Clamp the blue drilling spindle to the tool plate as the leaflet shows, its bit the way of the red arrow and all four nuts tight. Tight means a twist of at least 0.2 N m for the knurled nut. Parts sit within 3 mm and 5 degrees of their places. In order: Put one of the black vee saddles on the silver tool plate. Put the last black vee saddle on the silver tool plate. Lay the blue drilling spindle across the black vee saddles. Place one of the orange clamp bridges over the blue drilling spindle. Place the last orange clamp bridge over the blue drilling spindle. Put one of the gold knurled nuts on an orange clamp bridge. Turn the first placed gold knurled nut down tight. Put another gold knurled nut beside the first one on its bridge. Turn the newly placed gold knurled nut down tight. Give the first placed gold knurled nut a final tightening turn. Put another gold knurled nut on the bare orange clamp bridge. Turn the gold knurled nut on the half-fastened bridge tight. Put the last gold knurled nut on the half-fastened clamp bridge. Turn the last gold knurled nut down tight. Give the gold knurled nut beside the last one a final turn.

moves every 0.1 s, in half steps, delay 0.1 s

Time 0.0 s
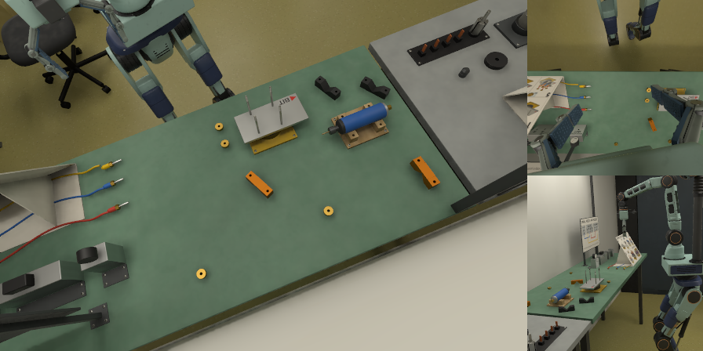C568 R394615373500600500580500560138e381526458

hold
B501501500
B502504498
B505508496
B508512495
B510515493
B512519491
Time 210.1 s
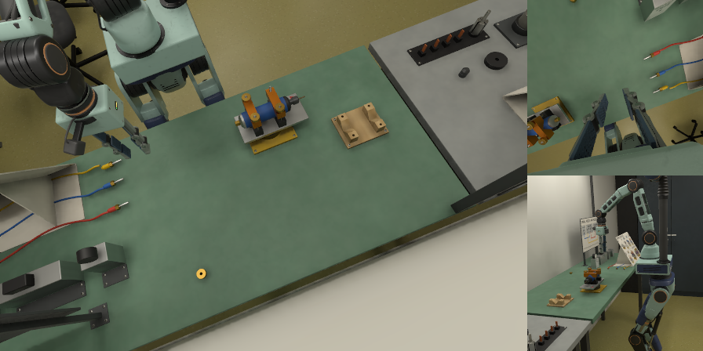C568 R409644329500600500403500477036e401529405

R528522438500438500500
R528522438500420500500
R526522441498412499500
R523522444498412499500
R523520444498410499500
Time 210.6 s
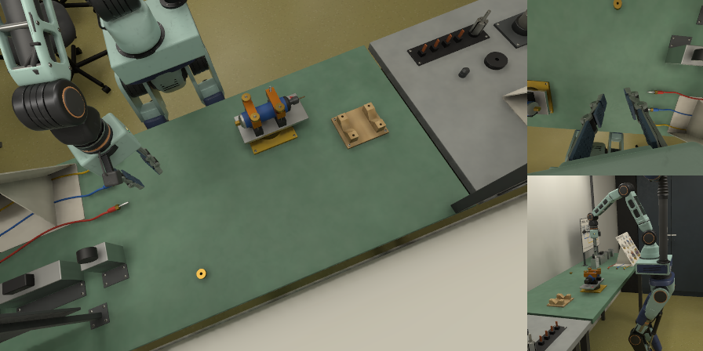C568 R416649314500600500431500428042e407535389

R526520443498408499500
R525520445498410499500
R525520445500410500500
R523520444500410500500
R525522445499410497500
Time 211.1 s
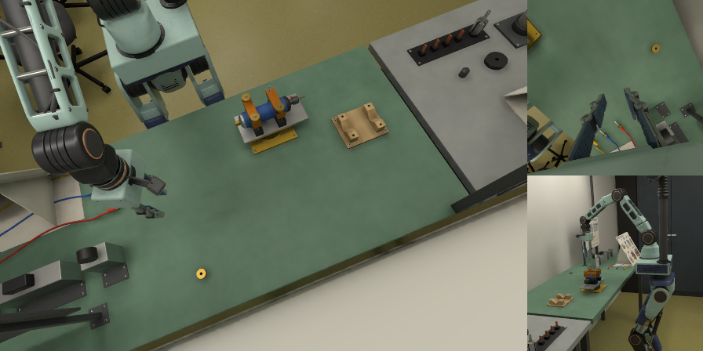C568 R422655299499600500509500400042e408544375

R526522443499410497500
R524520443498412499500
R523520444498410499500
R525520445498410499500e487550451
R525522445498410499500
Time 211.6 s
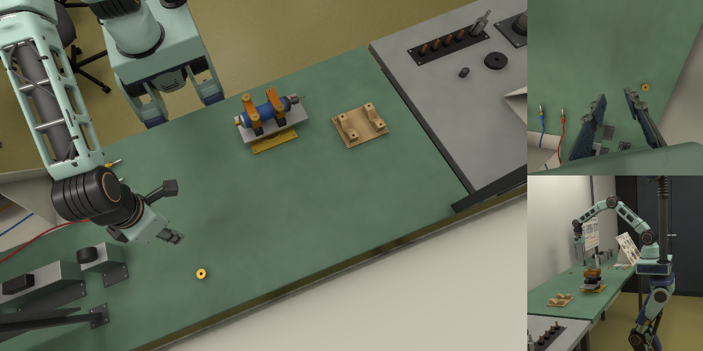C568 R429660284500600500580500441042e406556361

R526522443500410500500
R526522443500410500500
R523526444498410499500
R522534448498412499500
R519550456498426499500
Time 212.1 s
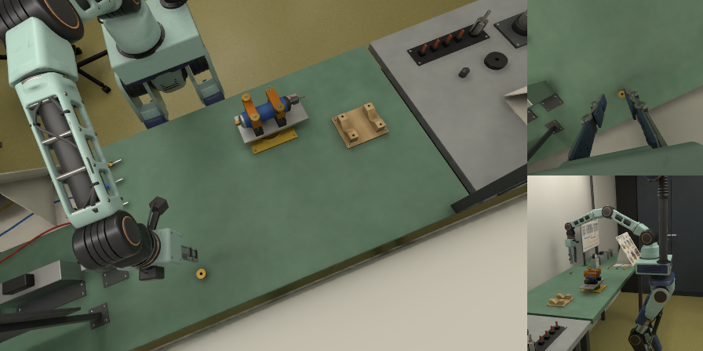C568 R436666268500600500598500521042e406574348

R518564466500444500500
R509556480498470499500
R503540492498490499500
R501518498
hold
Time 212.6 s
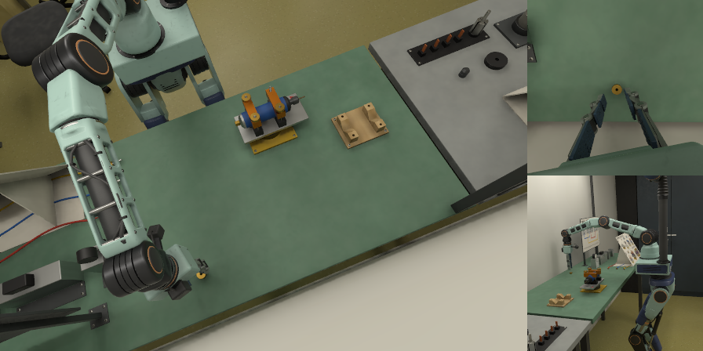C568 R439680261500600500580500560042e409590341

R500500500
hold
R500500500
hold
R501508504
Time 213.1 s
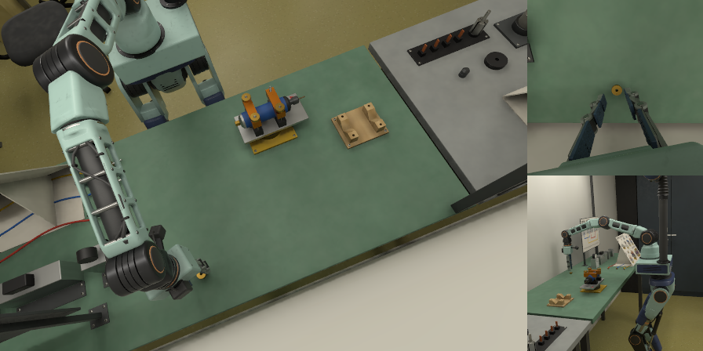C568 R439681261500600500580500560042e409590341

R502520507
R502530507
R501534504
R499528502
R500520500
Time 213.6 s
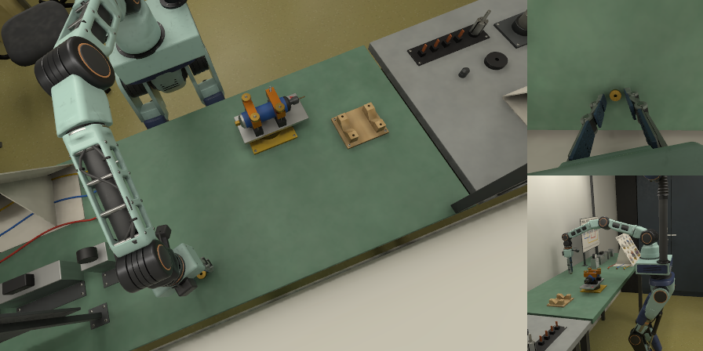C568 R439687262500600500580500560042e408591341

hold
R500504500
hold
hold
R500500500500500500460
R500500500500500500460
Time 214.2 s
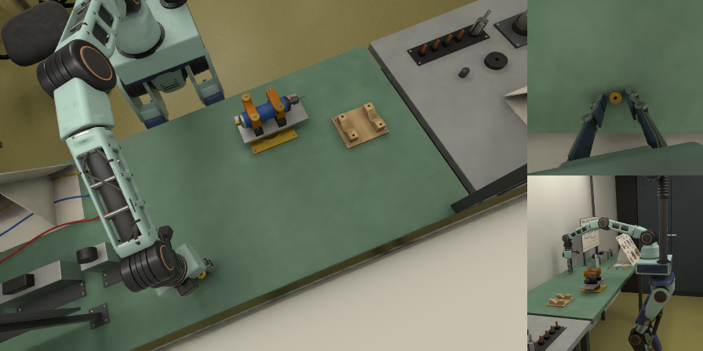C568 R439689262500600500580500560042e409593340

R500500500500500500460
hold
hold
hold
hold
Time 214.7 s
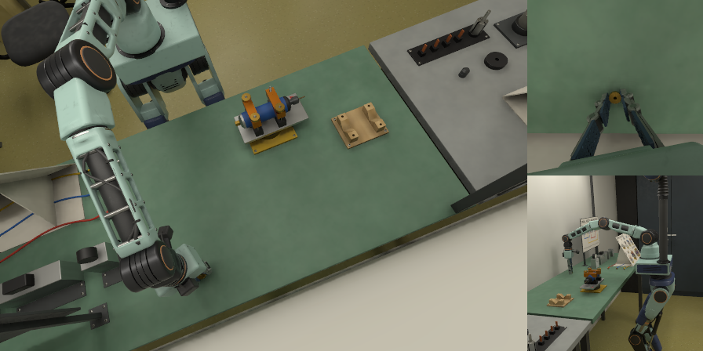C568 R439689262500600500580500560024e409593340

hold
R500482500
R501462503
R502436513
R502418530
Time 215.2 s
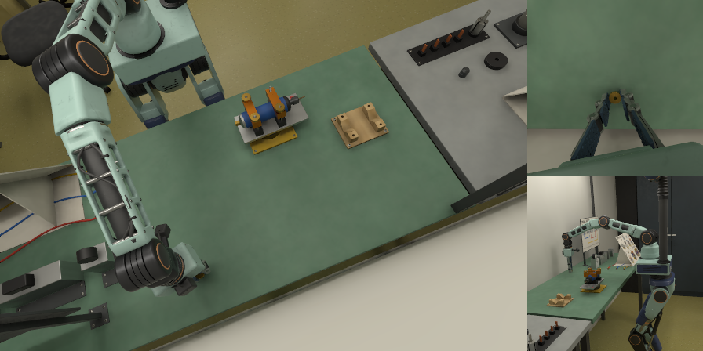C568 R440684263500600500580500560024e408590341

R507416559
R512428589
R516448609
R517466618503498499500e482406566
R516476620503488499500e483420564
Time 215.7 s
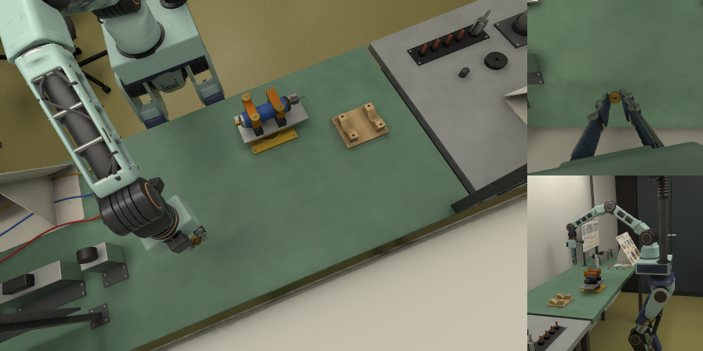C568 R442666284500600498580501560024e405563354

R518476616504472501500e485432563
R518478601504446501500e484450552
R518482589504424501500
R520486577502412501500
R520486570502410501500
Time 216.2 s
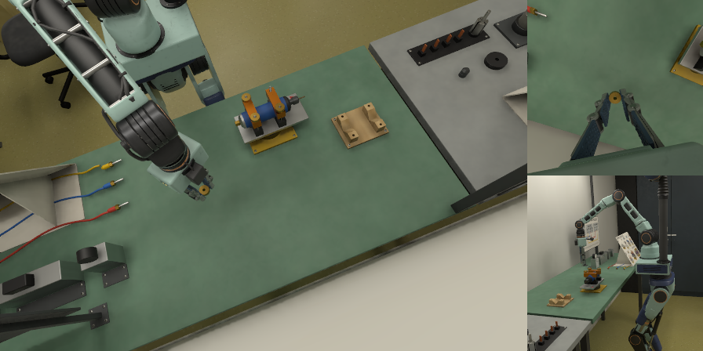C568 R447660312500600499545501589024e400546371

R522486567502410501500
R525484570503410499500
R527484568502410501500
R528484567502408501500
R531486565502408501500
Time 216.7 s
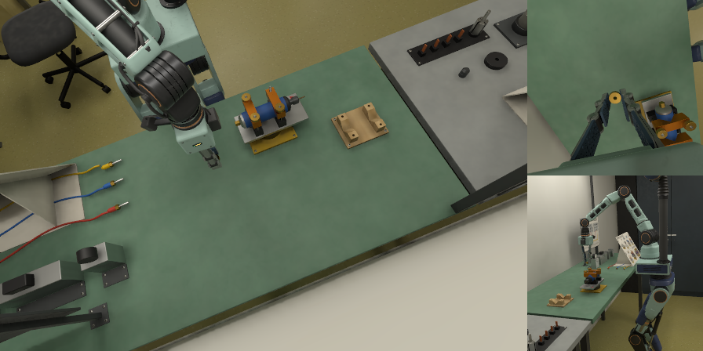C568 R453656330500600499463501593024e397540379

R531486565501410498500e487492514
R532486566500410500500e488494511
R534486562500410500500
R538486562502412501500
R538486562502410501500
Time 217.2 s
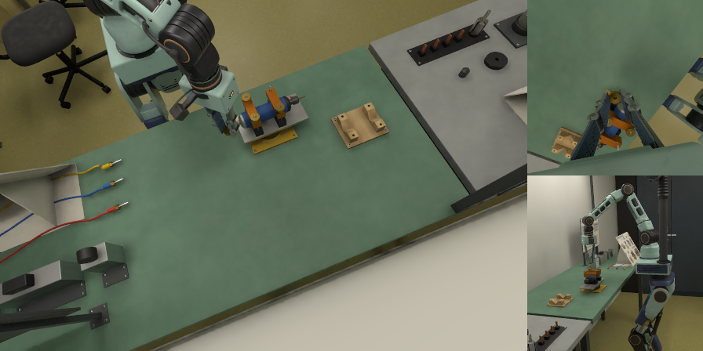C568 R462652348500600499406501533024e395537383

R541486560502410501500
R539486560502412501500
R541486560501410498500
R541486560501410498500
R543484561502410501500
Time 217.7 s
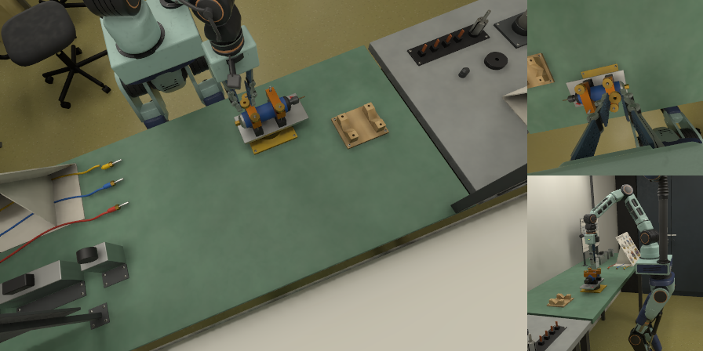C568 R473648364501600499412500452024e395539381

R544486564502414501500
R545494566500432500500
R542502563500452500500
R529516539501474498500
R512526515
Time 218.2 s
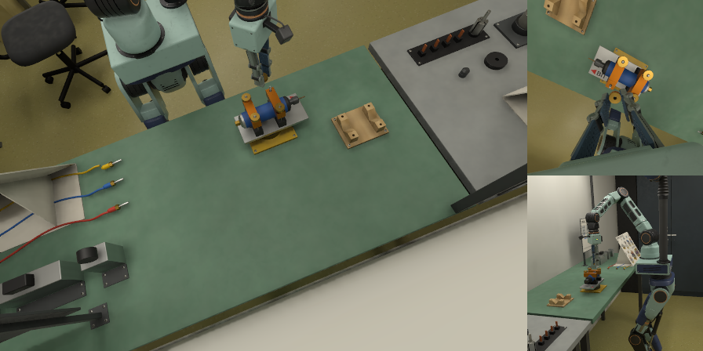C568 R484646381500600499458499409024e402543375

R501520503
hold
R498500499500500500500
hold
R501500498
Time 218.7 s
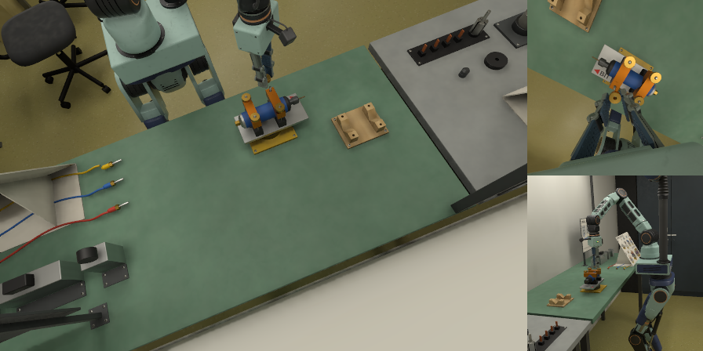C568 R485650382501600500459500409024e404544373

R503502497501500503500
R506506496
R508508496
R508508496
R506508496
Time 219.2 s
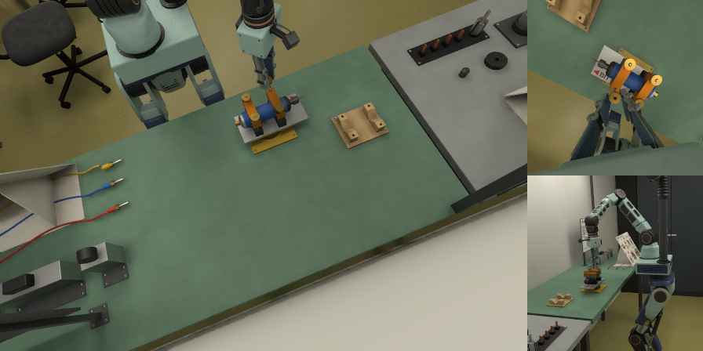C568 R486651381500600501459501409024e406546372

R506508496
R503508497
R503510499
R500510500
R500512500
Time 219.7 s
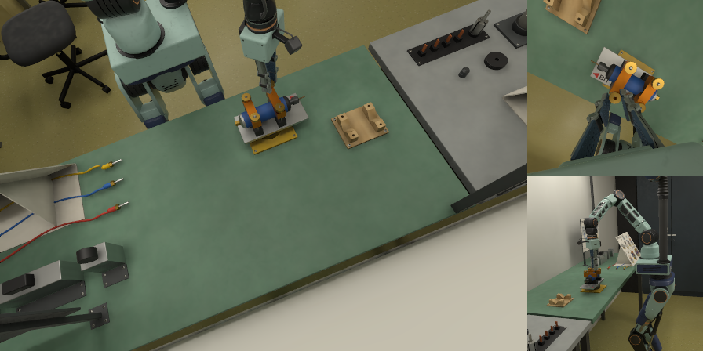C568 R487654380500600501459501409024e408547370

R500512500
R500512500
R500510500
R500510500
hold
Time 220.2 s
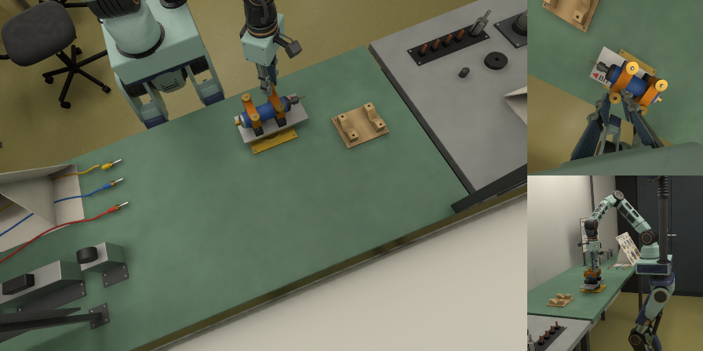C568 R487657380500600501459500409024e409548369

hold
R499500497
hold
R499500497500508500500
R499500497500546500500
R499500497500588500500
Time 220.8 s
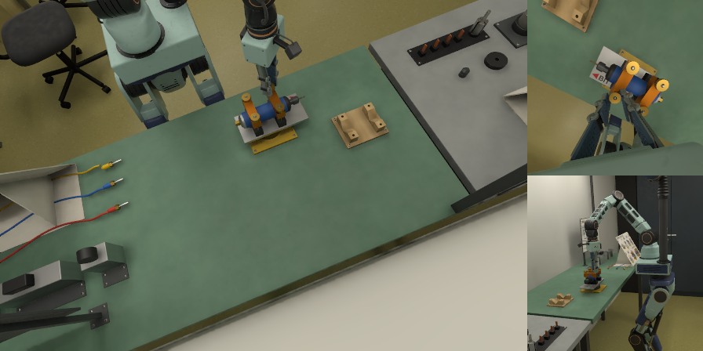C568 R487657380500600501457501410024e409548370

R499500497499610502500
R499500497499612502500
R499500497499612502500
R499500497499614502500
R499500497499614502500
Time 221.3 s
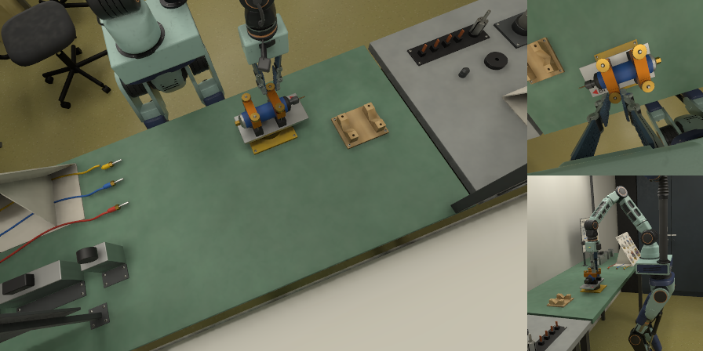C568 R487657380500600502402501481024e412541380

R498500499497614503500
R498500499499614504500
R499500497499612504500
R498500499499612502500
R498500499499612502500
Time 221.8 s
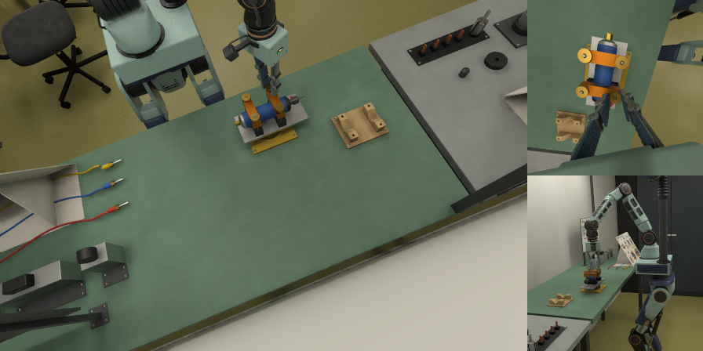C568 R487657380500600501435499576024e416537391

R498500499499612502500
R498500499499612502500
R498500499499610502500
R498500499501612503500
R498500499501612503500
